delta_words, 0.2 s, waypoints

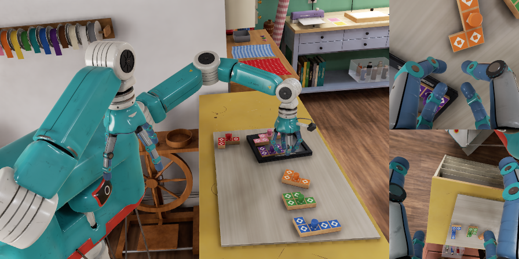R -169 395 577, 0 100 0, 56 0 83, 126, tips 0 -73 123, 72 0 123, 0 72 123, -72 0 123. L 258 666 943, -2 99 -13, 2 -13 -99, 30, tips 0 21 123, 22 0 123, 0 -22 123, -22 0 123. Base. Camera 770, -5 51 86, 100 9 0

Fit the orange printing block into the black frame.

R right 0 L right 14 down 3 near 45 tipaway 4 cw 18 tipright 2 open 1t500500500i500500500m500500500r500500500 B500500500
